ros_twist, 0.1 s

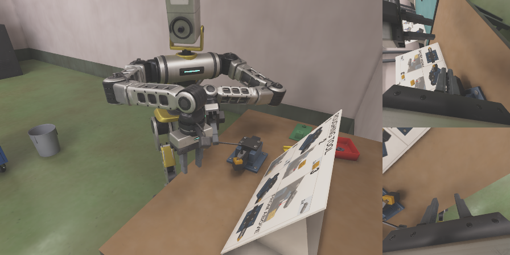R 564 -175 114, 0 1 -100, 24 -97 -1, 40. L 468 -50 114, 84 -24 -48, -42 26 -87, 4. Base. Camera 1029 -356 524, -81 31 -49, 36 93 1

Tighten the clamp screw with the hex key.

right_twist: {linear: {x: 0.000, y: 0.000, z: 0.000}, angular: {x: 0.00, y: 0.00, z: 0.00}}
right_gripper: {position: 0.040}
left_twist: {linear: {x: -0.071, y: 0.085, z: 0.002}, angular: {x: 0.03, y: 0.08, z: -1.22}}
left_gripper: {position: 0.000}
cmd_vel: {linear: {x: 0.000, y: 0.000}, angular: {z: 0.00}}
